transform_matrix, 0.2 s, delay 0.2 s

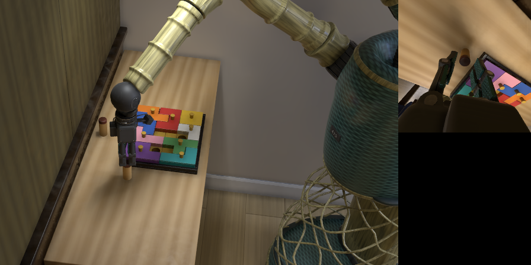R 857 -121 101, 0 0 -100, -14 -99 0, 42. Camera 1086 1117 1291, -27 -71 -65, -95 29 7
matrix: 0.991 -0.135 -0.001 0.857 -0.135 -0.991 0.000 -0.121 -0.001 0.000 -1.000 0.101; gripper: 0.042

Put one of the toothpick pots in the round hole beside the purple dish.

matrix: 0.991 -0.136 0.002 0.857 -0.136 -0.991 0.000 -0.121 0.002 0.000 -1.000 0.093
